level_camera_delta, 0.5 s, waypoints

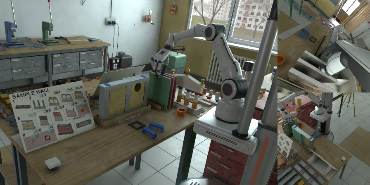R 204 507 1680, 0 100 0, -70 0 -71, 18, tips 21 47 176, 34 86 178, 9 86 178, -14 58 94, -30 55 84. Base. Camera 759, 3 36 93, 100 -9 0

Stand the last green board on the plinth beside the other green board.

R500499500500500500490t500506501i500494500m500493500r500500500l501500499 B500500500
